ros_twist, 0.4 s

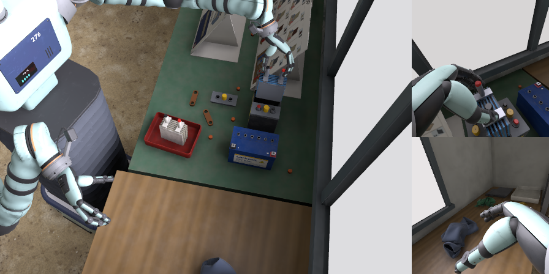R 489 -217 347, 69 40 -61, 52 -86 2, 81, tips 13 -10 103, 18 89 104, 3 90 105. L 647 395 247, 13 -53 -84, -95 -30 4, 50, tips 12 -7 105, 20 -69 105, 4 -71 105. Base. Camera 811 -365 1153, -23 43 -87, 87 49 2

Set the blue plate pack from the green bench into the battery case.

right_twist: {linear: {x: 0.000, y: 0.000, z: 0.000}, angular: {x: 0.00, y: 0.00, z: 0.00}}
right_gripper: {position: 0.081}
right_thumb: {thumb_x: 0.000, thumb_y: 0.000, thumb_z: 0.000}
right_index: {index_x: 0.000, index_y: 0.000, index_z: 0.000}
right_middle: {middle_x: 0.000, middle_y: 0.000, middle_z: 0.000}
left_twist: {linear: {x: 0.001, y: 0.000, z: -0.055}, angular: {x: 0.00, y: 0.00, z: 0.02}}
left_gripper: {position: 0.035}
left_thumb: {thumb_x: 0.000, thumb_y: 0.000, thumb_z: 0.000}
left_index: {index_x: 0.000, index_y: 0.000, index_z: 0.000}
left_middle: {middle_x: 0.000, middle_y: 0.000, middle_z: 0.000}
cmd_vel: {linear: {x: 0.000, y: 0.000}, angular: {z: 0.000}}
